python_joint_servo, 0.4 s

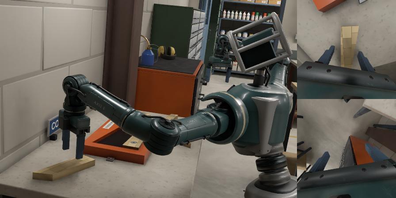R joints 148 60 -128 93 -63 104 -125, 416 -376 183, 0 0 -100, 47 88 0, 110. L joints 96 94 -77 81 86 -108 69, 316 630 62, 0 0 -100, -99 11 0, 71. Torso joints 257. Base. Camera -512 1267 509, 63 -74 -24, -74 -66 10
right.servo_j([2.591, 1.043, -2.236, 1.616, -1.103, 1.812, -2.187])
right.gripper.move(0.110)
left.servo_j([1.677, 1.649, -1.347, 1.410, 1.506, -1.890, 1.211])
left.gripper.move(0.071)
torso.move(0.257)
base.move(0.000, 0.000, 0.000)

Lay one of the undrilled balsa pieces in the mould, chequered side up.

left.servo_j([1.665, 1.642, -1.338, 1.320, 1.470, -1.876, 1.288])
